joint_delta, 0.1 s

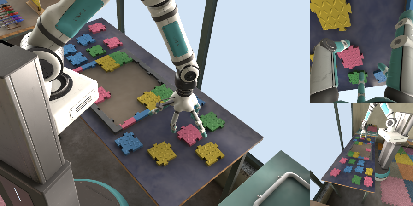R joints 47 37 119 3 24 -52, 394 -327 66, 0 0 -100, 100 4 0, 98, tips 0 -57 146, 111 -36 131, 33 46 146, -34 46 147, -113 -36 129. Torso joints 732. Base. Camera -363 -617 938, 63 34 -70, 50 -86 3

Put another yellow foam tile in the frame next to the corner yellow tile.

R557538424495538559501t500500500i502499498m500500500r500499499l501500501 B500500500
